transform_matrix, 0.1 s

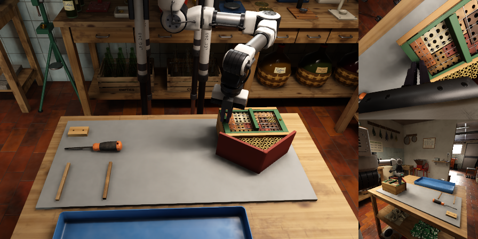R 633 165 123, -1 0 -100, 35 94 -1, 8. Base. Camera 1328 -45 754, -74 5 -67, 5 100 2
matrix: -0.935 0.353 -0.012 0.633 0.353 0.936 -0.001 0.165 0.011 -0.005 -1.000 0.123; gripper: 0.008
base: 0.000 0.000 0.000

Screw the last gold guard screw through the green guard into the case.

matrix: -0.915 0.404 -0.004 0.634 0.404 0.915 0.004 0.165 0.005 0.003 -1.000 0.123; gripper: 0.023
